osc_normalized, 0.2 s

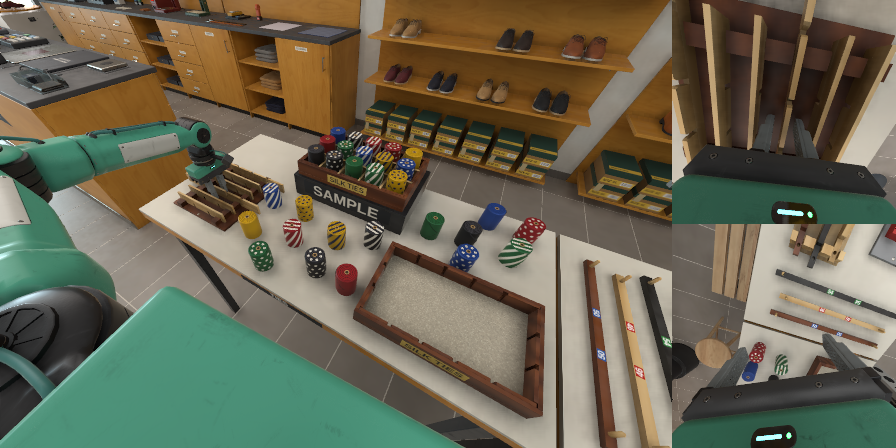R 703 -421 263, 0 1 -100, -92 -40 0, 110. L 528 662 25, 0 0 -100, -100 9 0, 28. Base. Camera 126 35 561, 61 29 -74, 43 -90 0

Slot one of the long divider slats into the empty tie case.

[0.000, 0.000, 0.000, 0.000, 0.000, 0.000, -1.00, 0.000, 0.000, 0.002, 0.011, 0.008, 0.000, 0.99, 0.000, 0.000, 0.000]
